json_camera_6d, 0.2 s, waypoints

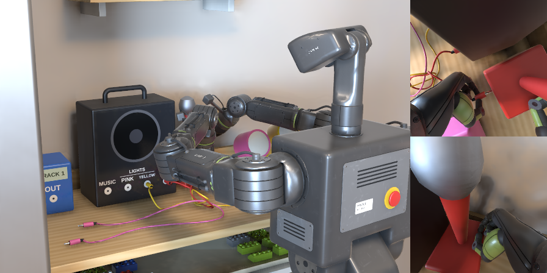R -40 54 1974, -43 90 -1, -49 -22 84, 0, tips 19 39 103, 19 56 104, 7 44 72, -10 40 64, -21 39 58. L 10 124 1877, 42 52 74, 57 -79 22, 2, tips 16 -35 106, 18 -57 108, 7 -46 63, -10 -43 55, -22 -42 51. Base. Camera 627, 0 -97 -25
{"right": {"position": [-0.040, 0.054, 1.974], "rotation": [-0.761, -0.367, -0.535, -0.489, -0.218, 0.845], "gripper": 0.000, "thumb": [0.019, 0.039, 0.103], "index": [0.019, 0.056, 0.104], "middle": [0.007, 0.044, 0.072], "ring": [-0.010, 0.040, 0.064], "little": [-0.021, 0.039, 0.058]}, "left": {"position": [0.010, 0.124, 1.877], "rotation": [-0.702, -0.334, 0.629, 0.574, -0.788, 0.223], "gripper": 0.002, "thumb": [0.016, -0.035, 0.106], "index": [0.018, -0.057, 0.108], "middle": [0.007, -0.046, 0.063], "ring": [-0.010, -0.043, 0.055], "little": [-0.022, -0.042, 0.051]}, "base": [0.000, 0.000, 0.000]}

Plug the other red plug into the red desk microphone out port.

{"right": {"position": [-0.038, 0.066, 1.977], "rotation": [-0.765, -0.365, -0.531, -0.487, -0.212, 0.847], "gripper": 0.006, "thumb": [0.018, 0.031, 0.106], "index": [0.018, 0.063, 0.107], "middle": [0.007, 0.044, 0.074], "ring": [-0.010, 0.040, 0.066], "little": [-0.021, 0.039, 0.059]}, "left": {"position": [0.005, 0.121, 1.883], "rotation": [-0.702, -0.329, 0.632, 0.575, -0.786, 0.229], "gripper": 0.000, "thumb": [0.019, -0.049, 0.099], "index": [0.022, -0.043, 0.100], "middle": [0.007, -0.046, 0.063], "ring": [-0.010, -0.043, 0.055], "little": [-0.022, -0.042, 0.051]}, "base": [0.000, 0.000, 0.000]}
